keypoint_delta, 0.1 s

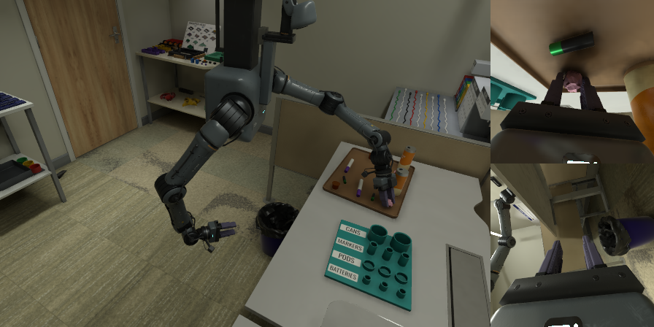R -15 1049 1001, 93 10 36, -9 100 -3, 41. L 673 836 983, 26 86 -43, 86 0 51, 34. Base. Camera 1581, 2 56 83, 100 -4 0

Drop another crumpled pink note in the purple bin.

R500500500 L491482507495500497506500504 B500500500
